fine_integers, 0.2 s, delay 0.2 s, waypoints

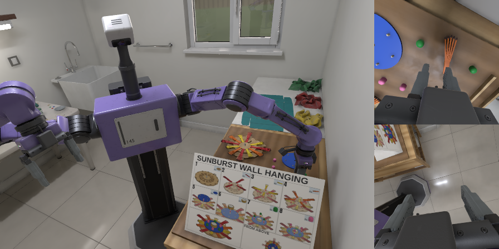R 396 -245 405, 24 20 -95, 64 -77 0, 94. L 414 601 63, -1 0 -100, 85 -52 -1, 31. Base. Camera 943 -29 791, -82 23 -52, 32 94 -9
39597,-24469,40515,-28211,-10251,-4471,9400,41358,60084,6257,-27339,-15344,154,3056,0,0,0

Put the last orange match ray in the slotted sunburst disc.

39586,-24502,40489,-28206,-10247,-4461,9400,44218,60794,5044,-26581,-16805,32,3056,1,0,-5
